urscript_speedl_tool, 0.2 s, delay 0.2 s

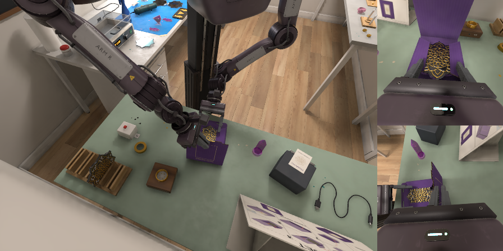R 56 583 324, 56 82 -9, -24 6 -97, 6. L 87 708 477, -19 49 -85, -98 -1 22, 84. Base. Camera 757, -1 82 57, 100 1 0

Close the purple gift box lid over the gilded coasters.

speedl(in_tool([-0.069, 0.040, 0.109, 0.32, -0.09, 0.40]), a=5) # right
rq_move(98) # right
speedl(in_tool([0.000, 0.000, 0.002, 0.00, 0.00, 0.00]), a=5) # left
rq_move(61) # left
set_base([0.000, 0.000, 0.00])
